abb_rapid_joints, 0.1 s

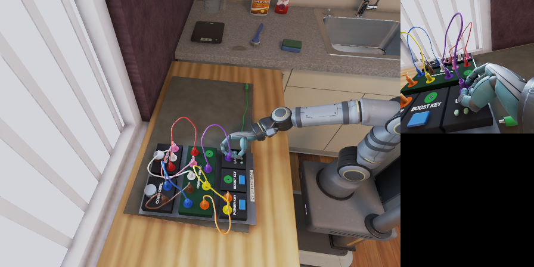R joints 16 -7 8 122 83 30 -28, 515 78 950, 32 78 -54, 93 -38 0, 0, tips 15 28 90, 17 50 92, 7 25 77. Torso joints 358. Base. Camera 549 506 1623, 9 -61 -79, -99 -14 -1
MoveAbsJ [15.5,-7.2,8.3,122.3,82.8,30.3,-27.9], vmax, fine, tool0;
g_MoveTo 0.0;
Set_thumb [15.2,27.8,90.1];
Set_index [17.2,49.6,92.1];
Set_middle [7.2,25.4,76.6];
Set_torso [357.8];
Set_base [0.0,0.0,0.0];

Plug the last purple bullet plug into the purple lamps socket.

MoveAbsJ [15.6,-8.0,8.6,121.4,80.2,30.5,-24.6], vmax, fine, tool0;
g_MoveTo 2.8;
Set_thumb [15.2,24.8,90.0];
Set_index [16.7,53.6,91.6];
Set_middle [6.7,27.9,73.6];
